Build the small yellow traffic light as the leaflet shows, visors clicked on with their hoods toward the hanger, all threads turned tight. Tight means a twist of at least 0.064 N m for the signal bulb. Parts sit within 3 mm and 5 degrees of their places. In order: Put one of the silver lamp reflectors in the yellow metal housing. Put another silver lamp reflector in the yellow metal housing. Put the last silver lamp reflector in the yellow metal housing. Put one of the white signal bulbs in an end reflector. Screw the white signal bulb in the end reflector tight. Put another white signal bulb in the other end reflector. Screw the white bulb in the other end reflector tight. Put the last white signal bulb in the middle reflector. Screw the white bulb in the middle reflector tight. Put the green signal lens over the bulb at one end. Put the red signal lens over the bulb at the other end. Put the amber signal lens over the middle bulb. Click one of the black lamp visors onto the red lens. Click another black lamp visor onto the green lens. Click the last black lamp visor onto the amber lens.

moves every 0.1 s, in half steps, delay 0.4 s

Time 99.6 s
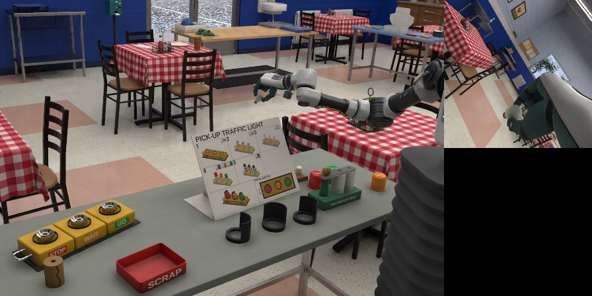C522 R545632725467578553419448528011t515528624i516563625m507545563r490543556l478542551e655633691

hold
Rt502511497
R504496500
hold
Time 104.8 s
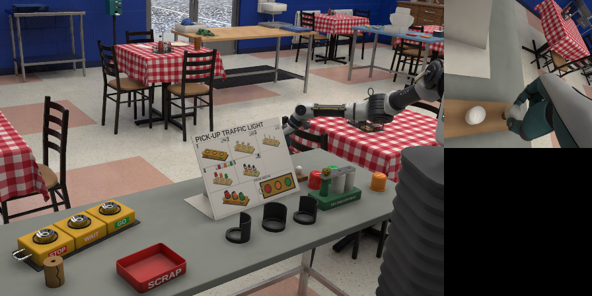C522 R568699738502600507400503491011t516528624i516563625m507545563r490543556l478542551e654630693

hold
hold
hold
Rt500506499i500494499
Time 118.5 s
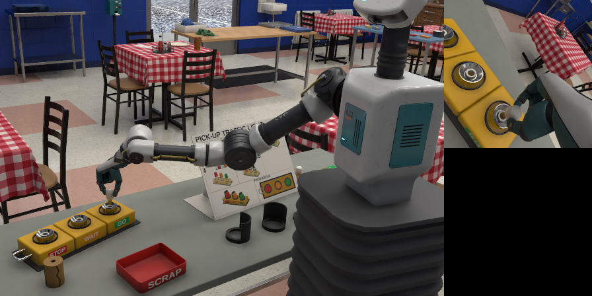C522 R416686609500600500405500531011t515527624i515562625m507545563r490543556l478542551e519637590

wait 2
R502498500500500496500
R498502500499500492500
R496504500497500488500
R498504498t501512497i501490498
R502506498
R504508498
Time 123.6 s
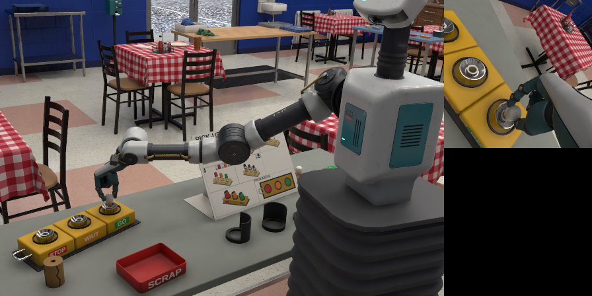C522 R415689609506600499405506531003t502533624i528556626m507545569r490542561l478541556e514631587

Rt512511497i494491496
Rt512512496
Rt511513496i496489496
Ri498488496
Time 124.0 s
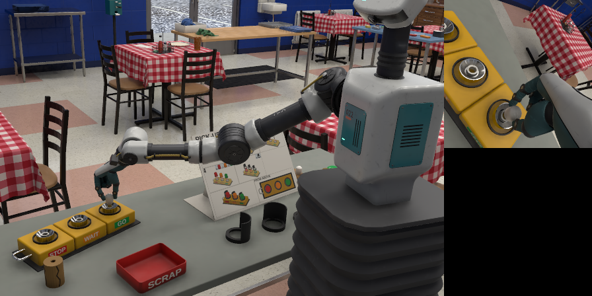C522 R415689609506600499405506531007t505530625i525559626m507545569r490542561l478541556e514631587

Rt504500500i497501500
Rt502497500i498504500
Rt501496500i500505500
Rt497497500i504503500
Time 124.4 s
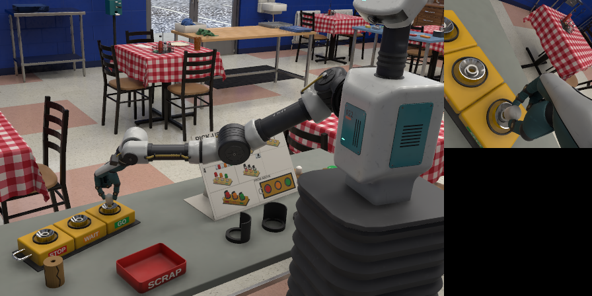C522 R415689609506600499405506531011t514527625i517562625m507545569r490542561l478541556e515631588

Rt490500500i509500500
Rt485505500i513496500
Rt486508500i512493500
Rt494509499i506492499
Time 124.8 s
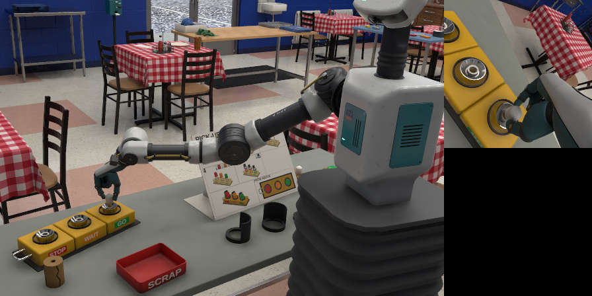C522 R415689608506600499405506531016t515524625i516566625m507545569r490542561l478541556e515631587

Rt503511499i499490498
Rt510513499i494488497
Rt512508499i494490497
hold
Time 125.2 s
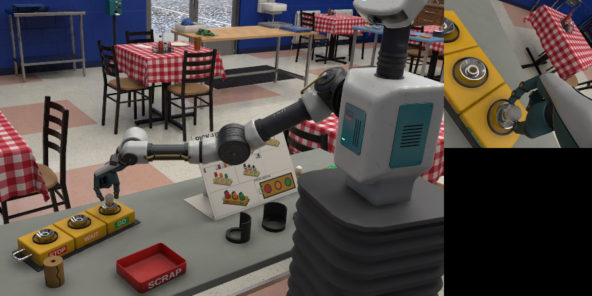C522 R415689609506600499405506531010t500528625i530561626m507545569r490542561l478541556e514631587

Ri494492497
Rt511508498
Rt511509498i493492496
Rt512510497i494491496
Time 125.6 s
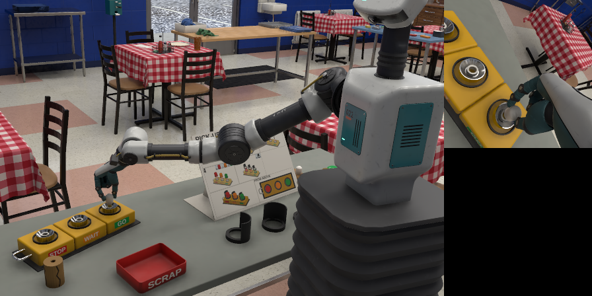C522 R415689609506600499405506531002t503533624i528556625m507545569r490542561l478541556e514631587

Rt512511497i494491496
Rt511512496i495489496
Rt510513496
Rt504500499i497501500
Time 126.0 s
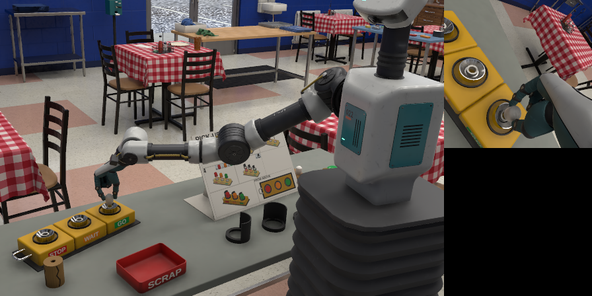C522 R415689609506600499405506531008t506529625i524559626m507545569r490542561l478541556e514631588

Rt502498500i499503500
Rt501496500i500506500
Rt499497500i502504500
R504496500t493499500i507502500
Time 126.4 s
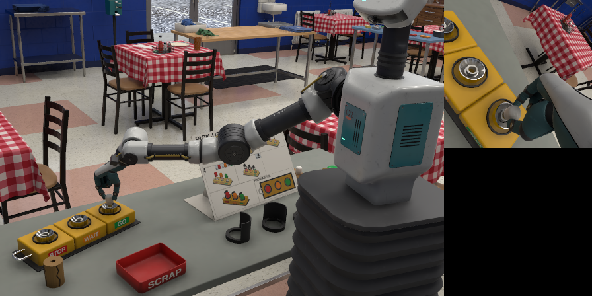C522 R415689609506600499405506531012t515526625i516562626m507545569r490542561l478541556e515631588

Rt487503500i512497500
Rt485507500i513493500
Rt490508500i509492500
Rt499510499i501491498
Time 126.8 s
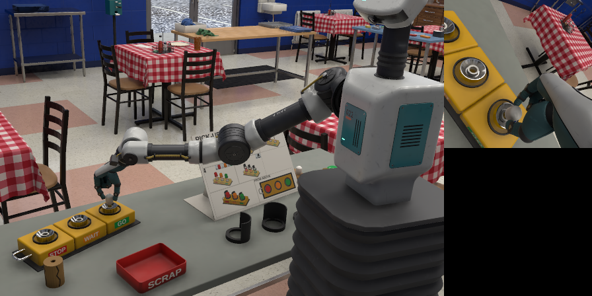C522 R415689608506600499405506531018t515523625i517567626m507545569r490542561l478541556e514631587

Rt507512499i495488497
Rt510513498i493487496
Rt511508499i495491497
Rt511507499i495492497
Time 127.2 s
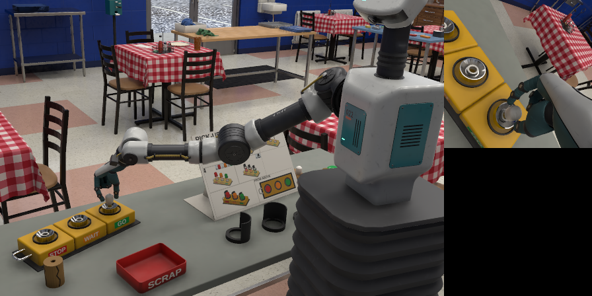C522 R415689609506600499405506531006t500531625i531559626m507545569r490542561l478541556e514631587

Rt511507499i494492497
Rt511508498i493492496
Rt512509497i493491496
Rt512511497i494491496
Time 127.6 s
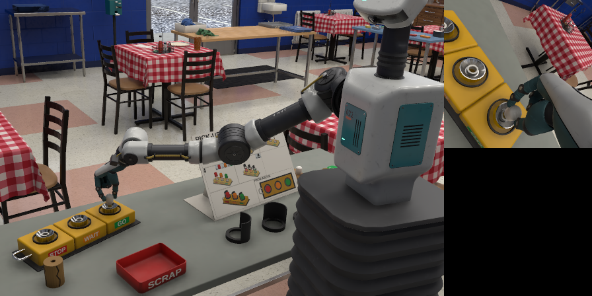C522 R415689609506600499405506531004t503532624i528556625m507545569r490542561l478541556e515631588

Rt512512496i495490496
Ri496489496
hold
Rt502499500i497502500
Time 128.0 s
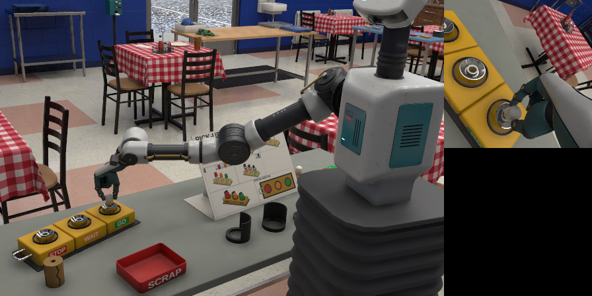C522 R415689609506600499405506531010t509528625i522560626m507545569r490542561l478541556e515631588

Rt501497500i499505500
Rt500496500i500505500
Rt496498500i505503500
Rt489501500i510499500
